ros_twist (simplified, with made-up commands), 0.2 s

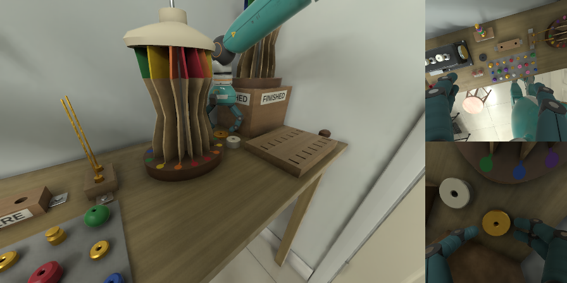R 616 -209 784, -1 0 -100, 63 78 -1, 56, tips 0 -37 135, 12 36 135, -12 36 136. L 339 321 1127, 1 0 -100, 0 -100 0, 126, tips 0 75 145, 12 -74 147, -12 -74 147. Base. Head -19 27. Camera 187 -30 973, 84 -29 -45, -32 -95 0

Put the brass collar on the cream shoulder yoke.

right_twist: {linear: {x: 0.000, y: -0.001, z: -0.058}, angular: {x: 0.00, y: 0.00, z: 0.00}}
right_gripper: {position: 0.056}
right_thumb: {thumb_x: 0.000, thumb_y: 0.000, thumb_z: 0.000}
right_index: {index_x: 0.000, index_y: 0.000, index_z: 0.000}
right_middle: {middle_x: 0.000, middle_y: 0.000, middle_z: 0.000}
left_twist: {linear: {x: 0.000, y: 0.000, z: 0.000}, angular: {x: 0.00, y: 0.00, z: 0.00}}
left_gripper: {position: 0.126}
left_thumb: {thumb_x: 0.000, thumb_y: 0.000, thumb_z: 0.000}
left_index: {index_x: 0.000, index_y: 0.000, index_z: 0.000}
left_middle: {middle_x: 0.000, middle_y: 0.000, middle_z: 0.000}
cmd_vel: {linear: {x: 0.000, y: 0.000}, angular: {z: 0.00}}
head: {pan: 0.00, tilt: 0.00}
